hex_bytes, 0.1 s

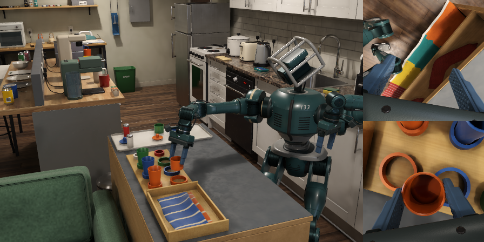R -36 721 1577, -24 94 -25, -73 0 69, 56. L 582 647 1504, -12 99 0, -75 -9 -65, 80. Base. Camera 811, -1 32 95, 100 2 0

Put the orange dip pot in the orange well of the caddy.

8207C58228008008008B8800800800800800800455800800800
